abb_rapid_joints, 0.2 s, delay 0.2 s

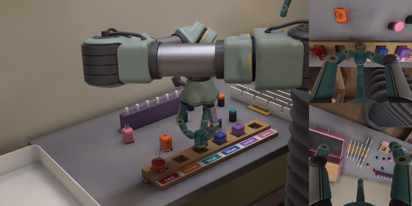R joints 108 32 -80 107 -117 131 121, 434 -129 299, 0 0 -100, 0 100 0, 142, tips 0 -82 147, 71 41 147, -71 41 147. L joints 89 59 -99 132 -128 100 -7, 367 263 72, 0 0 -100, 67 -74 0, 27, tips 0 21 146, 19 -11 146, -18 -11 145. Torso joints 310. Base. Camera -531 749 616, 85 -34 -41, -40 -91 -6
T_ROB_R: MoveAbsJ [108.1,32.2,-79.8,106.5,-116.7,131.0,120.8], vmax, fine, tool0;
T_ROB_R: g_MoveTo 142.1;
T_ROB_R: Set_thumb [0.0,-81.8,146.7];
T_ROB_R: Set_index [70.7,40.8,146.7];
T_ROB_R: Set_middle [-70.7,40.8,146.7];
T_ROB_L: MoveAbsJ [89.2,59.3,-98.6,131.5,-127.7,100.5,-6.5], vmax, fine, tool0;
T_ROB_L: g_MoveTo 27.0;
T_ROB_L: Set_thumb [0.0,21.3,145.7];
T_ROB_L: Set_index [19.5,-11.4,145.7];
T_ROB_L: Set_middle [-17.7,-10.6,144.7];
Set_torso [309.6];
Set_base [0.0,0.0,0.0];

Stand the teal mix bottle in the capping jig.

T_ROB_R: MoveAbsJ [108.1,32.2,-79.8,106.6,-116.7,131.0,120.8], vmax, fine, tool0;
T_ROB_L: MoveAbsJ [88.7,59.4,-98.8,131.4,-128.0,100.1,-6.5], vmax, fine, tool0;
T_ROB_L: g_MoveTo 12.1;
T_ROB_L: Set_thumb [0.0,10.7,140.7];
T_ROB_L: Set_index [6.9,-1.2,138.7];
T_ROB_L: Set_middle [-8.8,-4.6,140.7];
Set_base [-0.3,0.0,0.0];
